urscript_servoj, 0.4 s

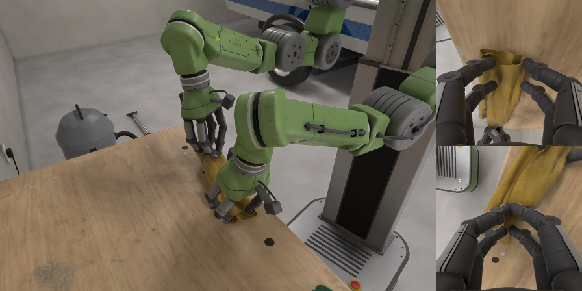R joints 4 7 83 24 124 158 103, 556 -184 946, -3 21 -98, 99 16 0, 0, tips 18 -2 147, 18 7 148, -18 5 148, -18 -10 147. L joints -18 47 12 53 143 142 -45, 619 -54 902, -7 -30 -95, 97 -24 0, 35, tips 18 25 146, 18 -26 147, -18 -26 147, -18 25 147. Torso joints 644. Camera 943 247 1364, -56 -59 -58, -71 70 -3
servoj([0.0770, 0.1268, 1.4500, 0.4218, 2.1676, 2.7603, 1.7960]) # right
rq_move(255) # right
set_thumb([0.018, -0.002, 0.147]) # right
set_index([0.018, 0.007, 0.148]) # right
set_middle([-0.018, 0.005, 0.148]) # right
set_ring([-0.018, -0.010, 0.147]) # right
servoj([-0.3082, 0.8208, 0.2119, 0.9296, 2.5004, 2.4823, -0.7799]) # left
rq_move(184) # left
set_thumb([0.018, 0.025, 0.146]) # left
set_index([0.018, -0.026, 0.147]) # left
set_middle([-0.018, -0.026, 0.147]) # left
set_ring([-0.018, 0.025, 0.147]) # left
set_torso([0.644])

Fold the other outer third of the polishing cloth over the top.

servoj([0.0798, 0.0416, 1.4749, 0.4649, 2.1822, 2.7413, 1.7612]) # right
set_thumb([0.018, 0.030, 0.125]) # right
set_index([0.018, -0.038, 0.113]) # right
set_middle([-0.018, -0.040, 0.112]) # right
set_ring([-0.018, 0.034, 0.115]) # right
servoj([-0.3081, 0.8207, 0.2110, 0.9302, 2.5018, 2.4802, -0.7786]) # left
rq_move(183) # left
set_middle([-0.018, -0.026, 0.146]) # left
